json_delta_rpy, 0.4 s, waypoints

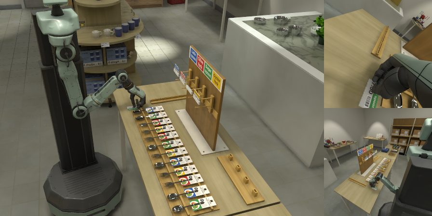R 112 407 21, -6 -13 -99, 29 95 -14, 6, tips 20 44 149, 31 69 150, 9 69 149, -13 49 79. Base. Camera 1784 -286 1201, -74 39 -55, 46 89 2

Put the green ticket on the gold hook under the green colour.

{"arm": {"position": {"x": -11.7, "y": -31.5, "z": -1.3}, "rotation": {"roll": -0.4, "pitch": 0.3, "yaw": -3.3}, "grip": 0.06, "thumb": {"thumb_x": -0.1, "thumb_y": 0.1, "thumb_z": 0.0}, "index": {"index_x": 0.7, "index_y": -0.6, "index_z": 0.6}, "middle": {"middle_x": -1.0, "middle_y": 1.3, "middle_z": 1.3}, "ring": {"ring_x": 0.0, "ring_y": 0.0, "ring_z": 0.1}}}
